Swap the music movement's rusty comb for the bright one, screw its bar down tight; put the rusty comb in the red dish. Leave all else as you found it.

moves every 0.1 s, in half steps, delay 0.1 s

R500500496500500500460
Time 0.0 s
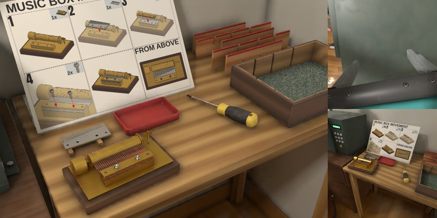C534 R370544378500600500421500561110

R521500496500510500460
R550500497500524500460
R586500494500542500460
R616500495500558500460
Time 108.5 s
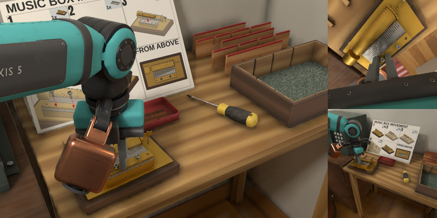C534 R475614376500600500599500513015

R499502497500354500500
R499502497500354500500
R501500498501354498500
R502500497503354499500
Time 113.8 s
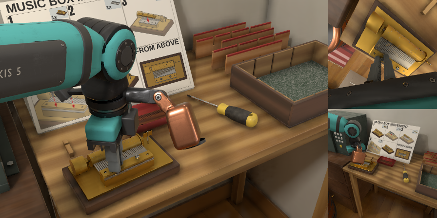C534 R475614376500600501525499597008

R501500498499648502500
R502500497499646502500
R502500497500646500500
R502500497502646501500
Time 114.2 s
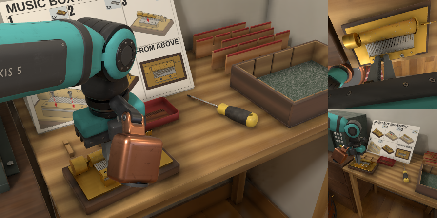C534 R475614376500600500589500546008

R501500498500598500515
R501500498499508502507
R501500498499424502500
R502502497499374502500
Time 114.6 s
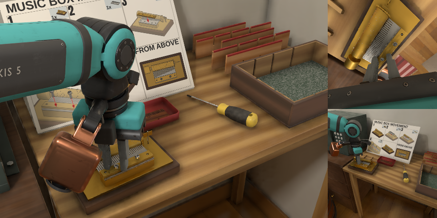C534 R475614376501600500599499487020

R502500497502356501500
R501500498500352500500
R501500498501352498500
R499502497501354498500
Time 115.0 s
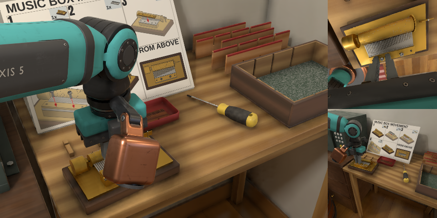C534 R475614376500600500581500559015

R499502497501354498500
R500500496500354500500
R502500497500354500500
R502500497500354500500
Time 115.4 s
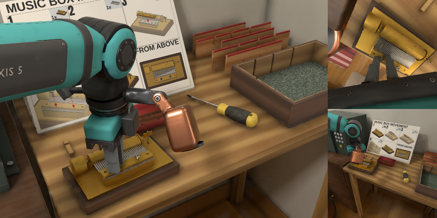C534 R475614376500600500521500598015

R501502498502354501500
R501502498502354501500
R501500498502354501500
R502500497502354501500
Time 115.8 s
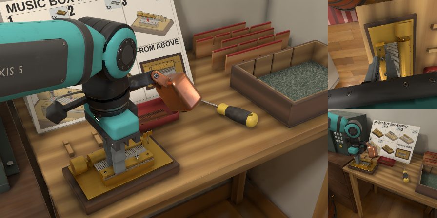C534 R475614376500600500433500575015

R502500497502354501500
R502500497502354501500
R501502498500354500500
R501502498500354500500
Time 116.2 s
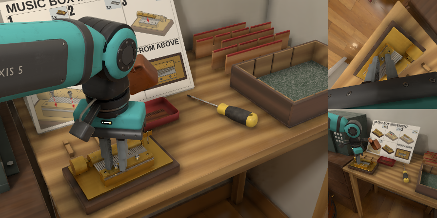C534 R475614376500600500400500501015

R501502498500352500500
R502500497502352501500
R502500497502354501500
R500500496500354500500
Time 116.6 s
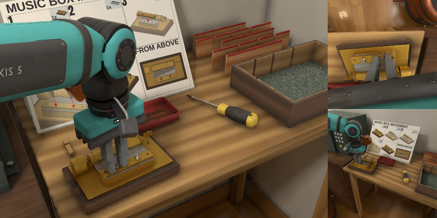C534 R475614376501600500432500426015

R499502497500354500500
R501502498498354499500
R501502498497354501500
R501500498498354499500
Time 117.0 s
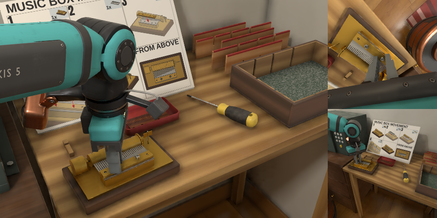C534 R475614376500600501509501400015

R501500498499378502500
R501500498500422500500
hold
hold
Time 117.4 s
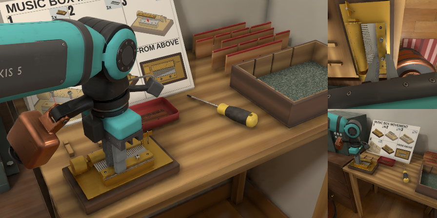C534 R475614376500600501572501431015

hold
hold
R500500496500548500485
R500500496500594500500
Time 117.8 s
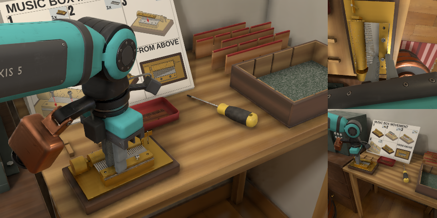C534 R475614376500600500575500434015

R500500496500632500500
R500500496500644500500
R499500497502646501500
R501500498502648501500
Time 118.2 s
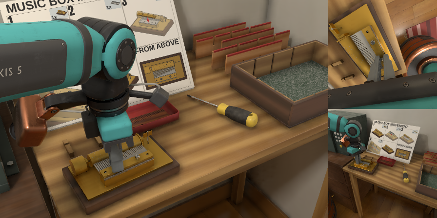C534 R475614376501600500535500406008

R501500498502648501500
R501500498502648501500
R501500498502646501500
R501500498503646499500
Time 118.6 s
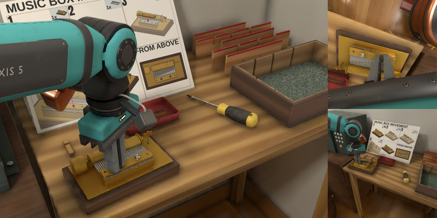C534 R475614375500600499444499417008

R501500498503646499500
R501500498501646498500
R501500498501646498500
R501500498501646498500
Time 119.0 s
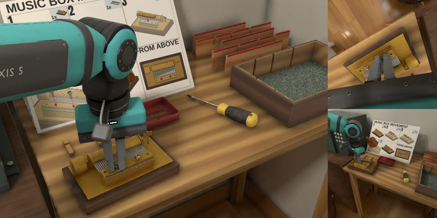C534 R475614375500600500401500485008

R501500498501646498500
R503500499500648500500
R503500499500648500500
R503500499500646500500
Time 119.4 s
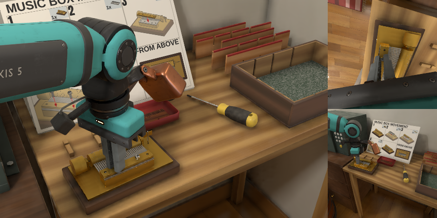C534 R475614375500600500423500564008

R503500499498646499500
R503500499498646499500
R503500499498646499500
R504500498498646499500
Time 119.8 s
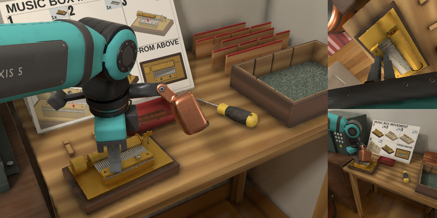C534 R474614376499600500485499599008

R502500497500646500500
R502500497500648500500
R502500497500648500500
R502500497499646502500
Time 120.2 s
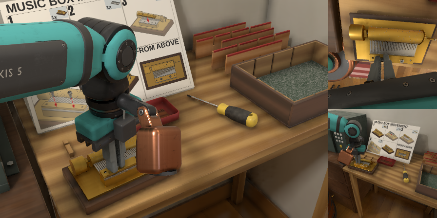C534 R475614376500600501563500577008

R502500497499646502500
R502500497499630502515
R502500497499554502507
R502500497500464500500
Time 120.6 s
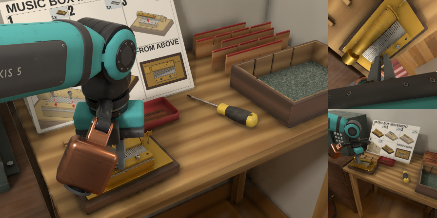C534 R475614376500600501600500496013

R501500498500394500500
R501500498500362500500
R499500497500354500500
R499502497500352500500
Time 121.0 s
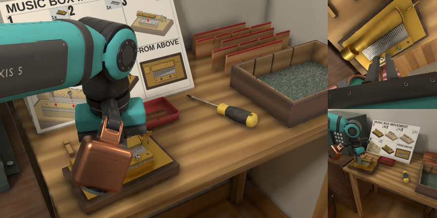C534 R475614376500600501595500530015

R500502496501354498500
R502502497501354498500
R502500497501354498500
R501500498501354498500
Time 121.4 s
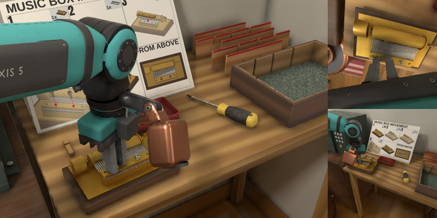C534 R475614376500600500551500586015

R501500498501354498500
R501500498500354500500
R502500497500354500500
R502502497500354500500
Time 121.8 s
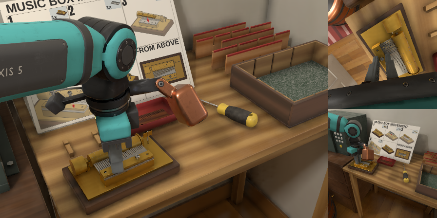C534 R475614376500600500461500592015

R502502497502354501500
R499500497502354501500
R501500498502354501500
R501500498502352501500
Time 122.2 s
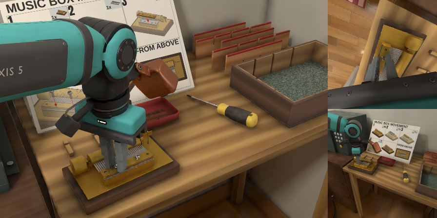C534 R475614376500600500410500543015

R502502497500352500500
R502502497500354500500
R502500497500354500500
R501500498500354500500
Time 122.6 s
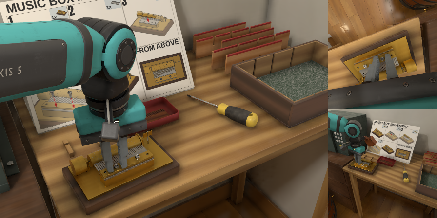C534 R475614376501600500412500452015

R501500498499354502500
R501502498499354502500
R501502498499354502500
R502502497500354500500
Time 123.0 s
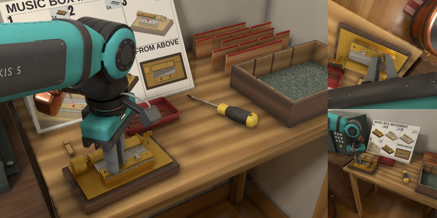C534 R475614376500600500477500403015

R500500496500354500500
R500500496500362500500
R501500498500400500500
R501502498498444499500
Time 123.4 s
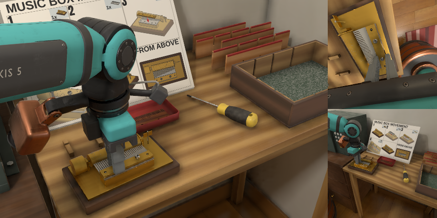C534 R475614375500600501547501412015

hold
hold
R501500498500500500500
hold
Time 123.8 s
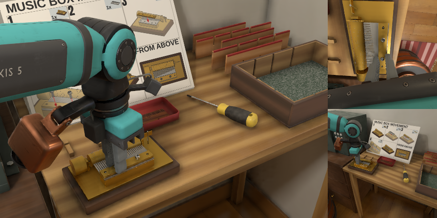C534 R475614376500600500574500433015

R501500498500526500485
R502500497500570500500
R502502497500612500500
R502502497502636501500
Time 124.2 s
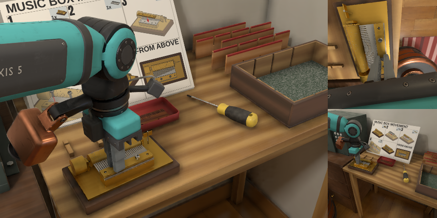C534 R475614376500600500559500419008

R501500498502644501500
R501500498502646501500
R501500498502646501500
R501500498502646501500
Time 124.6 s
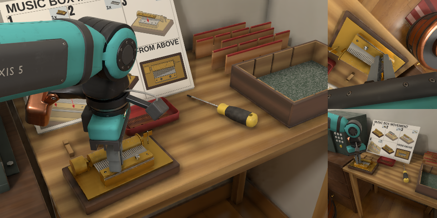C534 R475614376500600499482499402008

R501500498503646499500
R501500498501646498500
R501500498501646498500
R501500498501646498500
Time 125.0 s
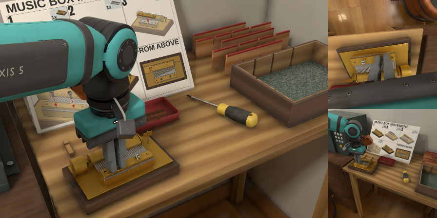C534 R475614375500600500415499447008

R501500498501646498500
R501500498501646498500
R501500498501646498500
R503500499501646498500
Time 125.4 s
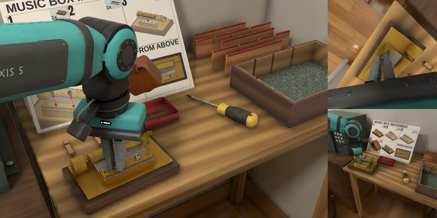C534 R475614375499600500401500517008

R503500499501646498500
R503500499500646500500
R503500499500646500500
R501500498500646500500
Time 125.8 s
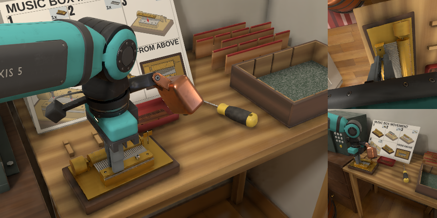C534 R475614376499600500455499590008

R501500498498648499500
R501500498498648499500
R501500498500646500500
R501500498500646500500
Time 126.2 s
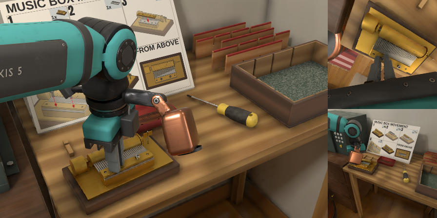C534 R475614376500600500537500593008

R501500498500646500500
R501500498499646502500
R501500498501646503500
R502500497502646501500
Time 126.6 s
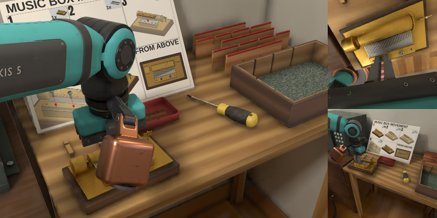C534 R475614376500600500593500536008

R502500497502606501514
R502498497500532500507
R502494497499456502500
R502492497499402502500
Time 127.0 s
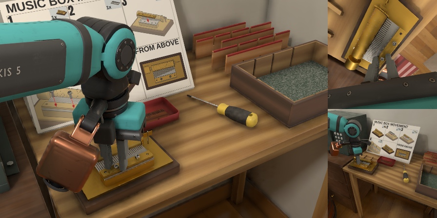C534 R475614376501600501599499484017

R501490498500378500500
R501490498500368500500
R501490498500364500500
R502492497500364500500
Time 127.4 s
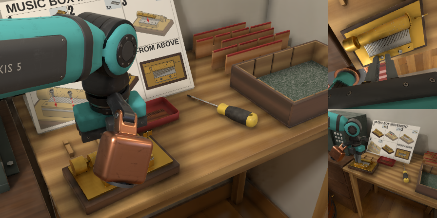C534 R475612376500600500591500542015

R504494498500364500500
R505494499501366498500
R508496502501366498500
R511498504501364498500
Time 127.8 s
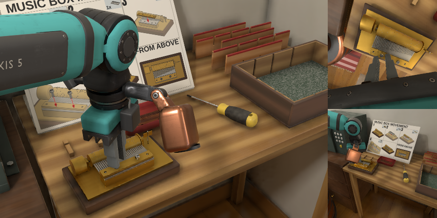C534 R475611376500600500526500597015

R513500505500364500500
R515500506500364500500
R515500506502366501500
R515500506502366501500
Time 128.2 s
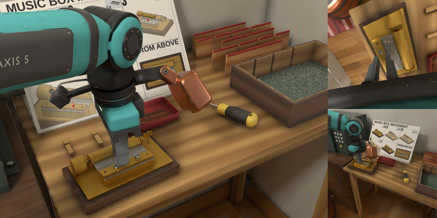C534 R477610377500600499460501592015

R515502506502366501500
R515502506500364500500
R515502506500364500500
R515500506502364501500
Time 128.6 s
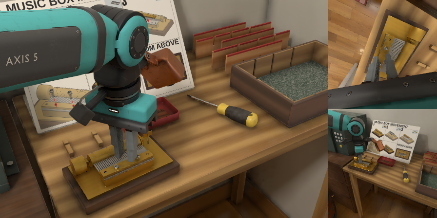C534 R479611379500600500404500529015

R515500506502366501500
R515500506502366501500
R515500506500366500500
R515502506500364500500
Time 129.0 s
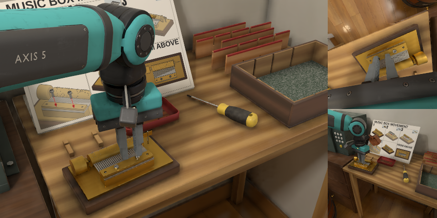C534 R482610380500600500411500454015

R513502505500364500500
R510504503500364500500
R506504501500366500500
R504504500500366500500
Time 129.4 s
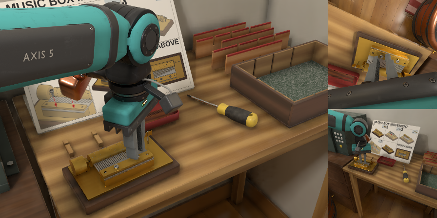C534 R484611381500600501469501405015

R504506498499366502500
R504506498497368501500
R501506498498380499500
R501504498500398500500
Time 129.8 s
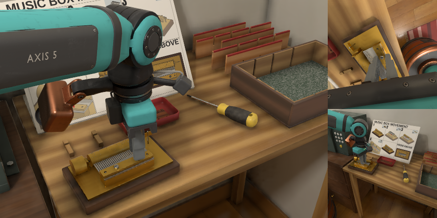C534 R484611381500600500542500409015

R499502497500428500500
R502502497500460500500
hold
R501502498500496500500
